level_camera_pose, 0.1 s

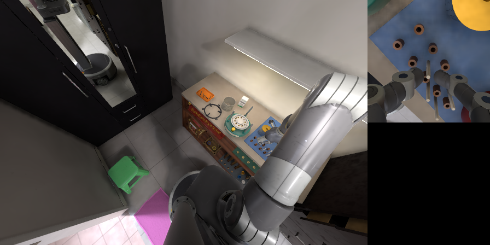R 564 835 295, 0 100 0, 100 0 1, 13, tips 0 -19 176, 30 125 157, 0 17 178, -30 125 157. Base. Camera 907, 0 88 48, 100 0 0
R641709324500600500600500501013t500500500i500500500m500500500r500500500 B500500500

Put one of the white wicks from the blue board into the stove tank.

R641709324500600500600500501006t500505500m500496500r500501500
